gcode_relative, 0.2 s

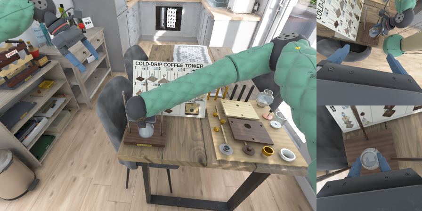R 657 6 102, 50 -10 -86, -19 -98 0, 45. L 737 205 378, -10 -52 -85, -98 19 0, 110. Base. Camera 148 -5 648, 75 -7 -66, -9 -100 0

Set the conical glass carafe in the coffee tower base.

T1 G91 G1 X0.1 Y0.2 Z-3.3 A0.0 B0.0 C0.0 S64.3
